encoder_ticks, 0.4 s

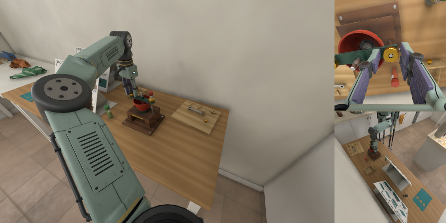R joints -49 117 99 60 62 95 -154, 823 192 180, 1 0 -100, 59 81 1, 36. Torso joints 615. Base. Camera 241 1 534, 76 0 -64, 1 -100 0
1486,3379,3177,2730,2757,3132,299,36,615,0,0,2048

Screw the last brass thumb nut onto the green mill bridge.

1486,3377,3175,2728,2755,3132,301,0,615,0,0,2048
